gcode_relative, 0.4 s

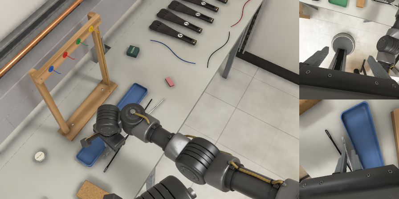R 712 -255 36, 7 6 -100, 98 -19 6, 14. L 384 -51 456, 0 0 -100, 0 -100 0, 110. Camera 357 22 1079, 28 -43 -86, -84 -54 -1

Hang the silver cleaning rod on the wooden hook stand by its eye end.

T1 G91 G1 X-2.3 Y0.8 Z-3.9 A-1.4 B2.7 C1.0 S14.0
